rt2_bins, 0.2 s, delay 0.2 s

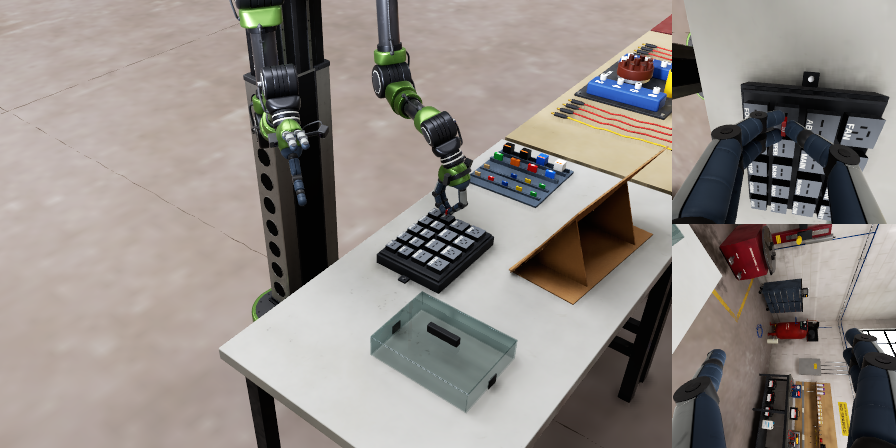R 503 -469 1258, 85 -49 -17, 15 -8 99, 126, tips 0 -75 146, 12 74 147, -12 74 147. L 486 49 905, -11 0 -99, 99 6 -11, 0, tips 0 9 145, 12 -8 146, -12 -8 146. Base. Camera 1425 -1189 1966, -61 54 -58, 68 73 -4

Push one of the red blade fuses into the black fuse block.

0 128 128 128 128 128 128 0 128 128 128 128 128 128 128 128 128 127 128 124 128 128 128 255 128 128 128 128 128 128 128 128 128 128 128 128
